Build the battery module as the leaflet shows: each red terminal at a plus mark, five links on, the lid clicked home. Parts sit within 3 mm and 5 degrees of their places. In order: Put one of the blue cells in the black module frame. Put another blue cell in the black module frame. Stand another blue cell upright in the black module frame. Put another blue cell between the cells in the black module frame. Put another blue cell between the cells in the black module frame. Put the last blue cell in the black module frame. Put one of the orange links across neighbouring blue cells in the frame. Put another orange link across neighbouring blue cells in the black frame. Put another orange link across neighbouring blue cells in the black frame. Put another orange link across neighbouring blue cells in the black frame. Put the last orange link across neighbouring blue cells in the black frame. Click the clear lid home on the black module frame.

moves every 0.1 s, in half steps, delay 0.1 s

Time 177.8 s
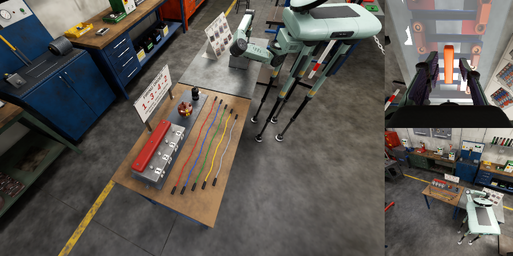C555 R603702611500600500407500537040e573660528

R500476500
R500458500
R502444499
R504434494
R506432492
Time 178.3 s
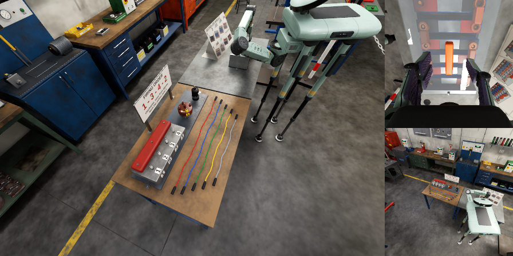C555 R604694611500600500407500537069e574656528

R507438489
R510446488
R510462488
R507478491
R504490494
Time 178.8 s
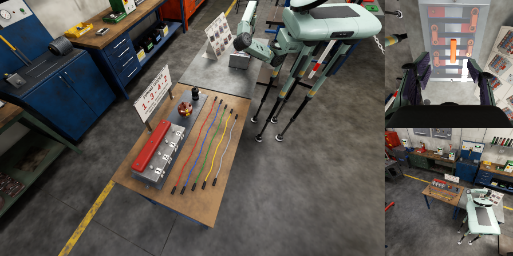C555 R606678608500600500407500537070e578650528

hold
hold
hold
hold
hold
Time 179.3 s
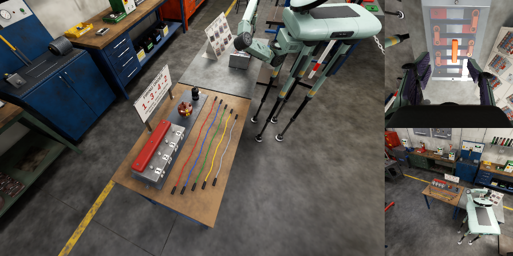C555 R607677607500600500407500537070e579649528

hold
hold
hold
hold
hold
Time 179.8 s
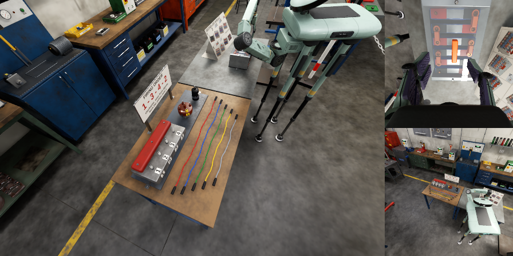C555 R607677607500600500407500537070e579649528

done
